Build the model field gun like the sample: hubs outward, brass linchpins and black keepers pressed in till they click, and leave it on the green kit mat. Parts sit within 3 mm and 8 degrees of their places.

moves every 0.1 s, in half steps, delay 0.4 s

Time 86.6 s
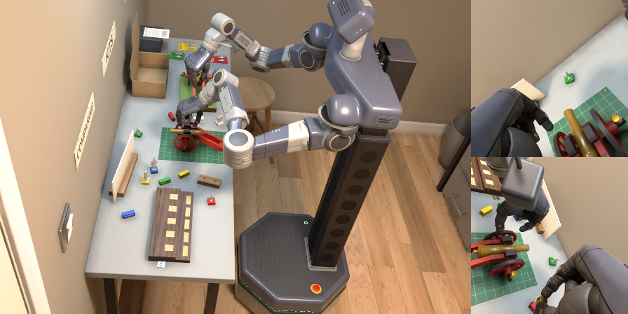C543 R490782643498600498428497430001t516535624i516557626m506545563r490543556l478541551e554782698 L485797604499600499600501497021t515479624i515428625m507457574r490460566l479461559e526751526

R489514405499540503500 L504482446504550507500
R492516406501540502500 L502482447504548507500
R493524410500540500500 L500484446506548506500
R492532413498542501500t502511497e462490424 L500484446506550506500
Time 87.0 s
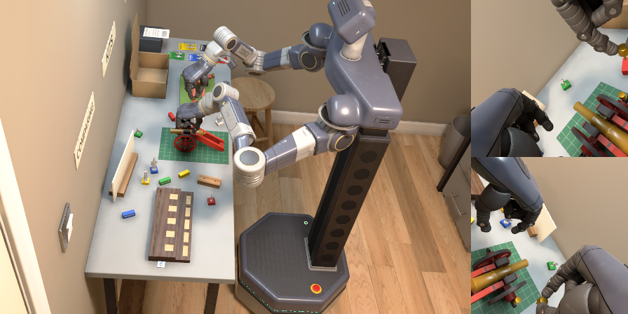C543 R488785626497600499414497449001t515535624i516556625m506545563r490543556l478541551e548783691 L485794593493600502593507464021t515479624i515428625m507457574r490460566l479461559e533751508

R491542423499540503500 L500484446506550506500
R494550439501532502500 L502484447506548506500
R498554467500520500500 L503484449508548504500
R501552491 L500484454508548504500
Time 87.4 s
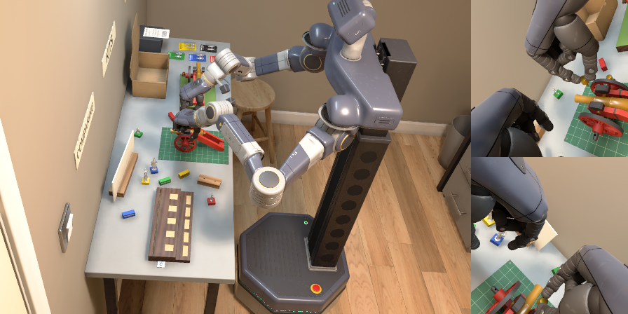C543 R486790605497600500402497478001t514535624i516556625m506545563r490543556l478541551e538781676 L485790581490599510573514433021t515479624i515428625m507457574r490460566l479461559e546753492

R501544502 L501486464506540505500
R501534504 L503490476505530503500e494504506
R503518501 L503494489503516501500
hold
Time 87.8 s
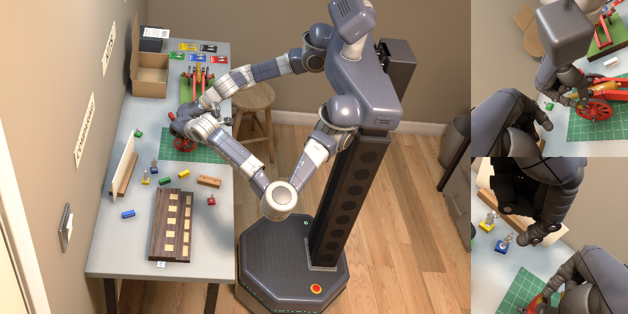C543 R484801594496600501400496498001t515535624i516556625m506545563r490543556l478541551e534782663 L485786569491598519544521412021t515479624i515428625m507457574r490460566l479461559e555760487

hold
L503500501
hold
hold
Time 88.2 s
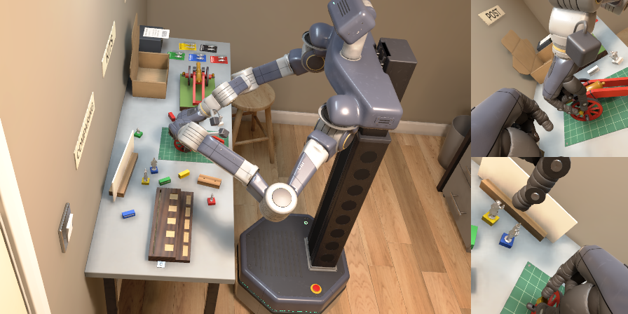C543 R484807594496600501400496498001t515535624i516556625m506545563r490543556l478541551e537786663 L485785564493597524526525407021t515479624i515428625m507457574r490460566l479461559e555762487

R501498504
R502498506 L501500504
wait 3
R502502499500500492500
R500504500501502483500
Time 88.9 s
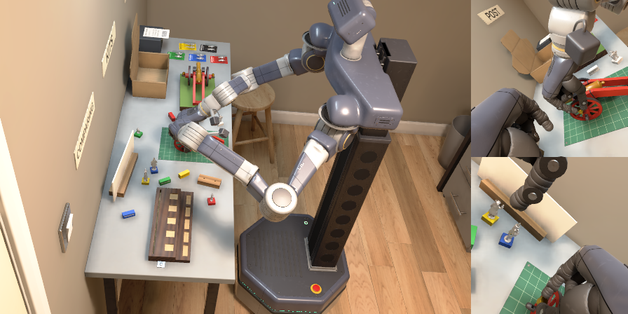C543 R484807594496600501400496498001t515535624i516556625m506545563r490543556l478541551e537786664 L485785564493597524526524407021t515479624i515428625m507457574r490460566l479461559e555762487

R498506501500502487500
R501508502
R501508504
R499506504e500498506
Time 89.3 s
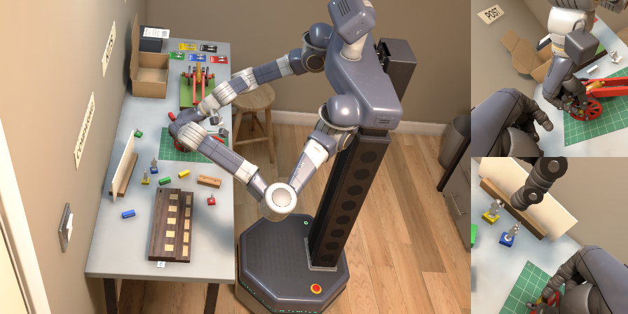C543 R484807595499600500400499498001t515535624i516556625m506545563r490543556l478541551e537786663 L485785565493597523526524407021t515479624i515428625m507457574r490460566l479461559e555762488

R499506504
R501506504
hold
R503504501t502511496i501492497
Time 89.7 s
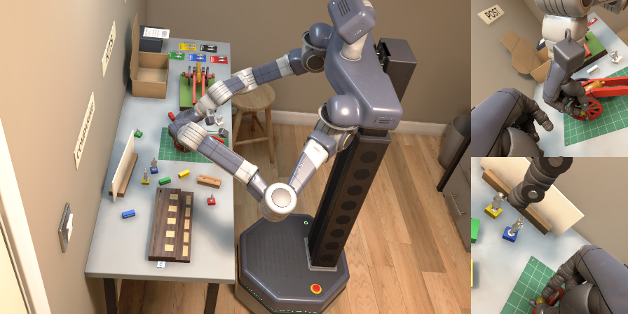C543 R484809595505600501400505499001t515535624i516556625m506545563r490543556l478541551e537786662 L485785565493597524526524407021t515479624i515428625m507457574r490460566l479461559e555762488

hold
hold
hold
R503496501
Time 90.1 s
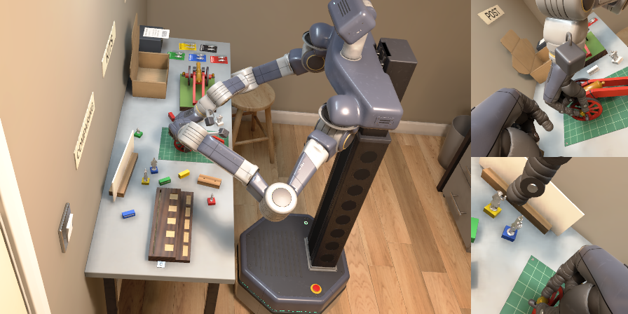C543 R484810595504600500400504499001t515535624i516556625m506545563r490543556l478541551e537786663 L485785565493597523526524407021t515479624i515428625m507457574r490460566l479461559e555762488

R504488501
R503482501
R503480501
Rt502509498i502490497
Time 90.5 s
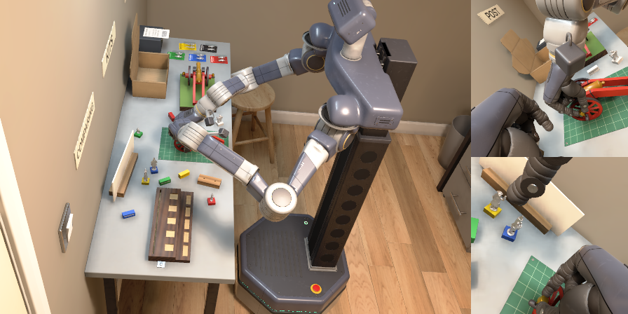C543 R484810595504600500400504499000t515536623i516557625m506545563r490543556l478541551e537786663 L485785565493597524526524407021t515479624i515428625m507457574r490460566l479461559e555762488

hold
hold
hold
R504502499503498501500
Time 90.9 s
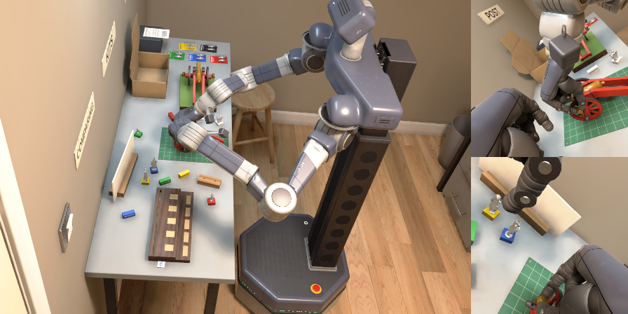C543 R484807595504600501400504499000t515536623i516557625m506545563r490543556l478541551e536785663 L485785565493597524526524407021t515479624i515428625m507457574r490460566l479461559e555762488

R506506498503498503500
R504508501
R501510504
R501510504
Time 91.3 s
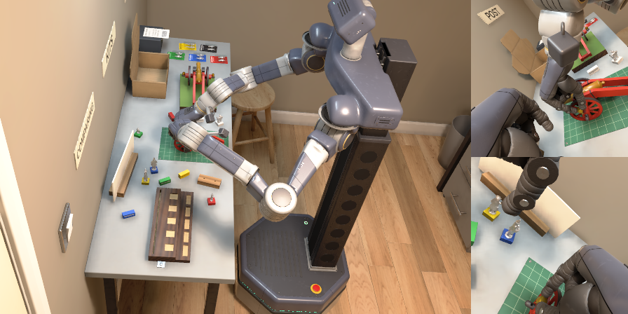C543 R484807595504600501400504499000t516535624i517557625m506545563r490543556l478541551e536784663 L485785565493597523526524407021t515479624i515428625m507457574r490460566l479461559e555762488

R501508504
R501506502
R501506502
hold
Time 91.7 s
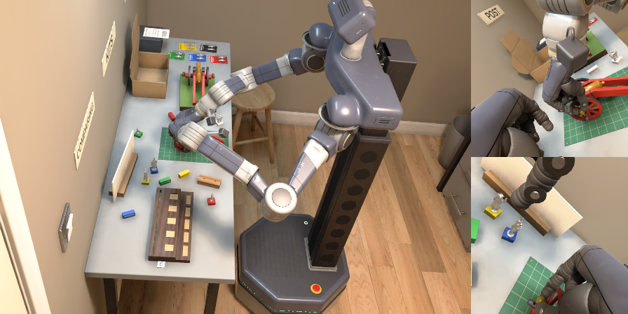C543 R484809595503600502400503498000t516535624i517557625m506545563r490543556l478541551e536785663 L485785565493597524526524407021t515479624i515428625m507457574r490460566l479461559e555762488

hold
hold
Rt500505498i500495498
Rt500501500i500499500
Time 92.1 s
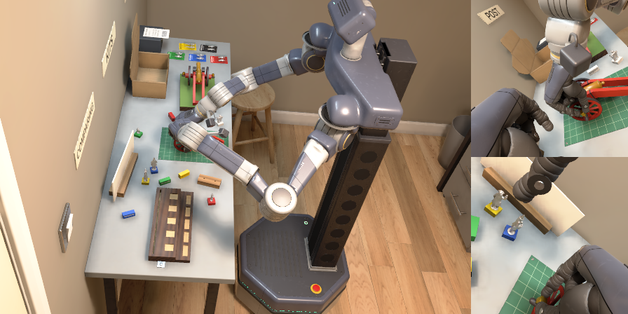C543 R484810595503600502400503498000t516535624i517557625m506545563r490543556l478541551e537786663 L485785565493597524526524407021t515479624i515428625m507457574r490460566l479461559e555762488

Rt500499500i500502500
Rt500497500i500503500
Rt500496500i500504500
R503496501t500494500i499507500m500500502r500499502l500500502
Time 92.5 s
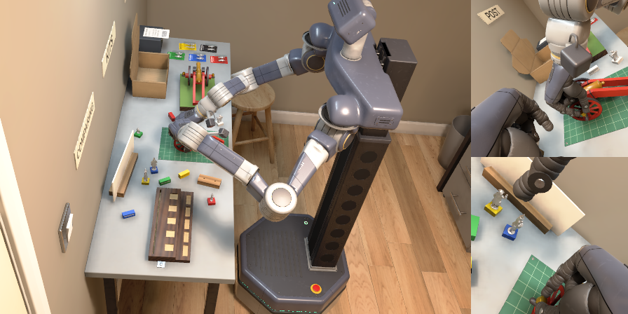C543 R484811595503600502400503498001t516535624i516557625m506545563r490543556l478541551e537786663 L485785565493597524526524407021t515479624i515428625m507457574r490460566l479461559e555762488

R503484501m500501504r500498506l500499504
R503472501t499498500m500499504r500499504l500499503
R503462501m500499507l501498505
R501458502t499500500r500499505l501500503e482476495
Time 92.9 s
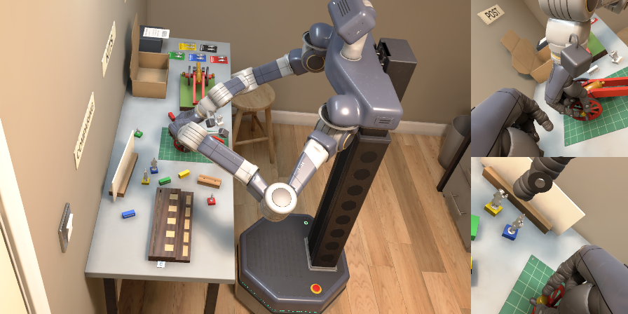C543 R484811595503600502400503498005t516532624i516560625m506545563r490543556l478541551e537786663 L485785565493597524526524407021t515479624i515428625m507457574r490460566l479461559e555762488

R500462500m500501504r500499505e482476497
R503472501m500500502r500499505l500500502
R503484501m500500502r500500502l500499502
hold
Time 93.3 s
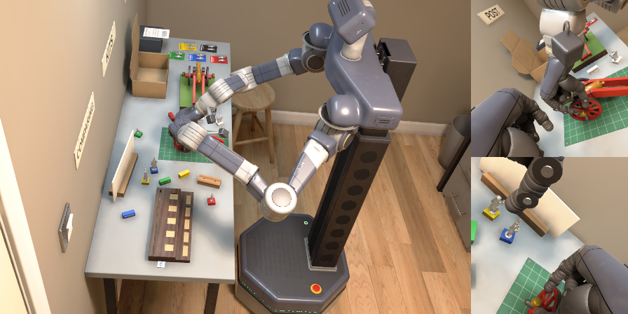C543 R484806595503600502400503498012t515528624i516566625m506544568r490541560l478540555e535784662 L485785565493597523526524407021t515479624i515428625m507457574r490460566l479461559e555762488

Rm500500502
hold
R501498502t500495500i499504500l501500500 L504500505498500501500t500505500i500495500
R501490504t500487500i499512500 L512506519495502504500t500513500i500487500
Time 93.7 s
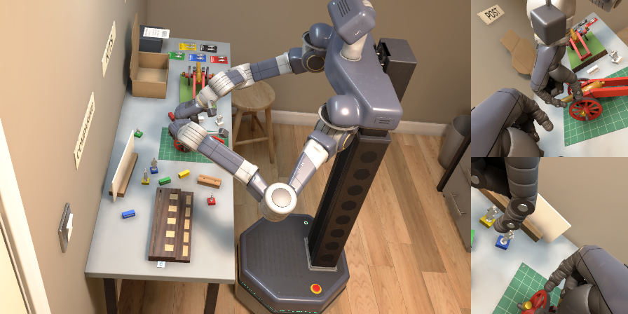C543 R484799595503600502400503498012t515528624i515566626m507544573r490540566l478540559e533781662 L485785565493597524526524407021t515479624i515428625m507457574r490460566l479461559e555762488

R500482508t500487500i500513500 L525512538492504509500
R496478520i500509500 L539518563488508516500
R490478535498500501500 L550520585484510522500e482486510
R485478547496498501500 L556522598480512523500
R481478554495498504500 L559524601481512525500
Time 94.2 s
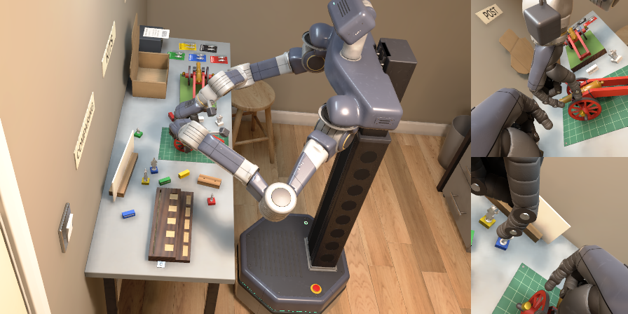C543 R484799595503600502400503498019t515523624i515570626m507544575r490540566l479539559e533780662 L486786566492597522526523406029t515484624i515423625m507457574r490460566l479461559e554762488

R479478555495498504500 L559532601483512526500
R481480552495498504500 L557540595486512528500
R487496540497500505500 L551552583485512526500e453504557
R493514525502502508500e515510522 L542560569488510523500e462518558
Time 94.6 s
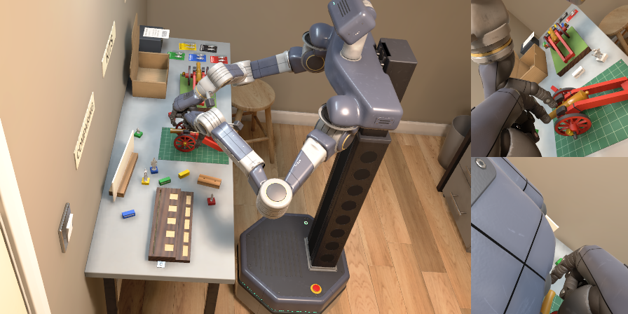C543 R481794602503600501400503498032t515514624i515579626m507544575r490540566l479539559e533779666 L495790583479597511516514402040t515492624i515415625m507457574r490460566l479461559e551759490

R498520515505504509500 L529552547493508517500e478526544
R503516510504504507500 L519536528495504512500
R503508503 L510520512498502507500
hold
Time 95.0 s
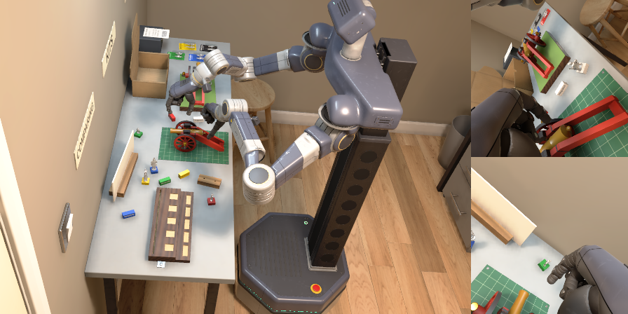C543 R477791612499600497400499497032t515514624i515579626m507544575r490540566l479539559e536780673 L506800603461592501505503400041t515492624i515415625m507457574r490460566l479461559e540758501

hold
hold
hold
hold
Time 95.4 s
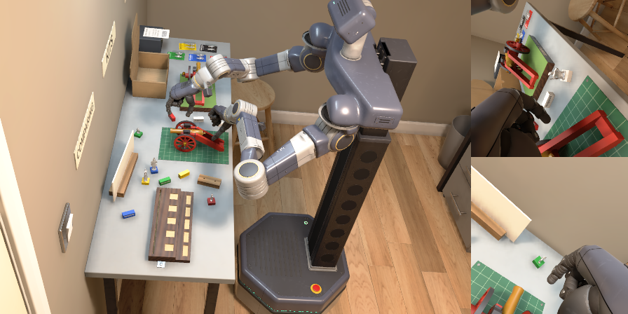C543 R476794615495600500400495499032t515514624i515579626m507544575r490540566l479539559e538782676 L510808611453588499501499400041t515492624i515415625m507457574r490460566l479461559e537763508

hold
R502500499 L499498498
hold
L502498499
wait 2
R504508499 L504516499
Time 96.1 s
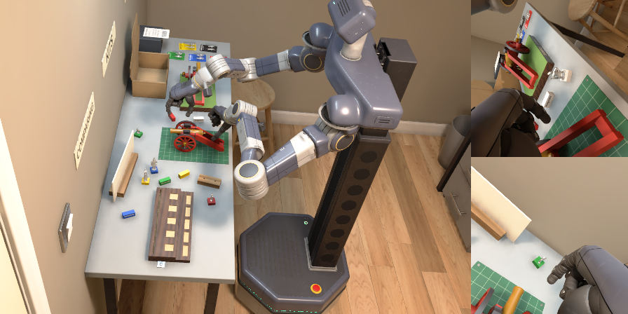C543 R476794615495600500400495499032t515514624i515579626m507544575r490540566l479539559e538782676 L510808610452588499501500400041t515492624i515415625m507457574r490460566l479461559e537763507

R505520496498502501500 L504534499499498503500
R505524496 L501538497
R503522497 L502534499
L502530499
L502526499
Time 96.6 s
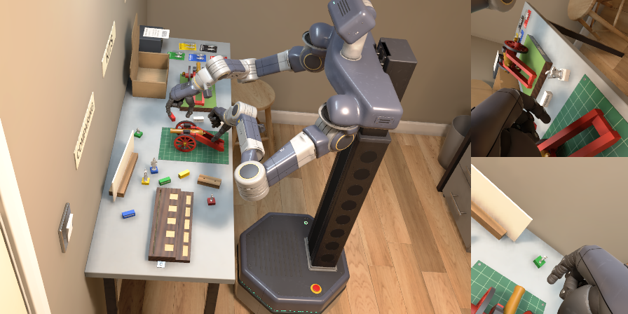C543 R476796615495600500400495499032t515514624i515579626m507544575r490540566l479539559e539783676 L510811610452588499501499400041t515492624i515415625m507457574r490460566l479461559e537764507

R504500499 L502514499
hold
hold
hold
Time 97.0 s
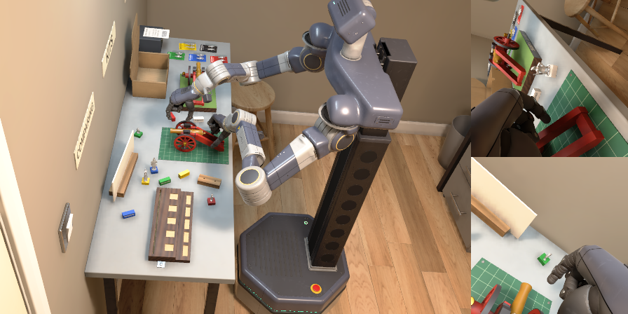C543 R476800614495600499400495500032t515514624i515579626m507544575r490540566l479539559e541786675 L510818610452588498502499400041t515492624i515415625m507457574r490460566l479461559e539769508

L503500501
Lt500495500i500505500
Li500506500
Lt500495500
Lt500496500i500505500
Li500505500
Lt500497500i500505500
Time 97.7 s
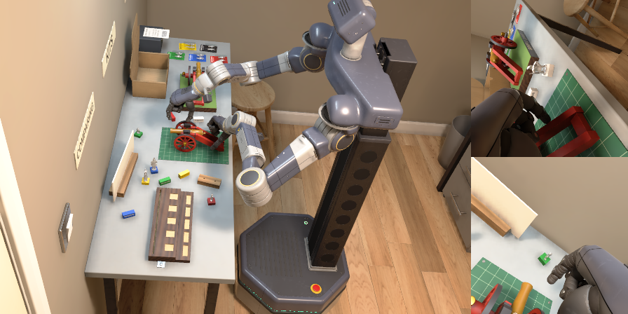C543 R477800614495600499400495500032t515514624i515579626m507544575r490540566l479539559e541786675 L510820610452588498502499400039t515491624i515416625m507457574r490460566l479461559e540770508

Lt500496500i500505500
Lt500496500i500499500
Lt500493499i500507499
Lt501478496i502522495m500500497r500500498l500500498
